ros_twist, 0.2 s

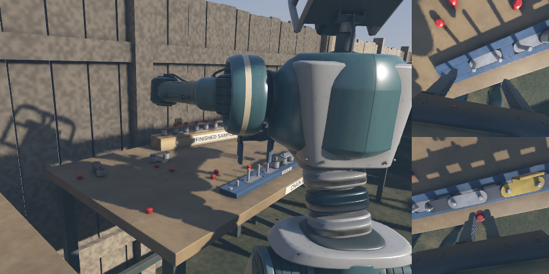R 523 -116 99, 0 -1 -100, 71 -71 0, 18. L 324 105 97, 1 -1 -100, 17 -99 1, 92. Base. Camera -619 335 417, 97 -6 -25, -6 -100 3

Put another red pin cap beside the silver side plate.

right_twist: {linear: {x: 0.011, y: -0.005, z: 0.014}, angular: {x: 0.00, y: 0.00, z: -0.11}}
right_gripper: {position: 0.000}
left_twist: {linear: {x: 0.002, y: 0.028, z: 0.010}, angular: {x: 0.00, y: 0.00, z: 0.00}}
left_gripper: {position: 0.092}
cmd_vel: {linear: {x: 0.001, y: -0.002}, angular: {z: 0.00}}
